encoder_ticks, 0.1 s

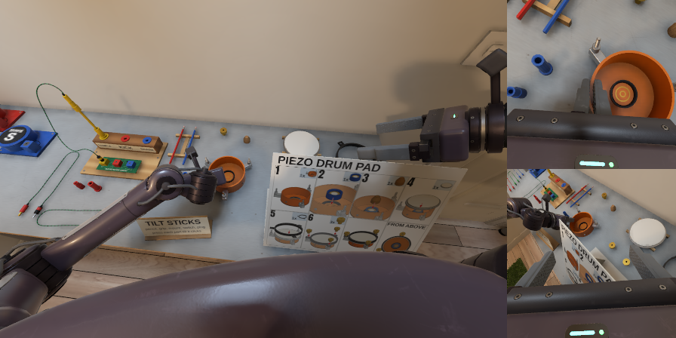R joints 82 130 -64 144 -42 41 -80, 336 -278 1137, 49 61 -62, 63 -74 -24, 110. L joints 30 36 -57 114 -48 -76 -60, 480 90 845, 62 4 -79, 16 -99 7, 5. Torso joints 730. Base. Camera 122 -11 1427, 53 -8 -85, -14 -99 0
2979,3531,1324,3686,1568,2518,1136,110,2386,2461,1397,3347,1505,1178,1360,5,730,0,0,2048

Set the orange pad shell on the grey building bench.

2978,3530,1324,3686,1568,2517,1136,110,2387,2460,1394,3345,1506,1178,1361,24,730,0,0,2048
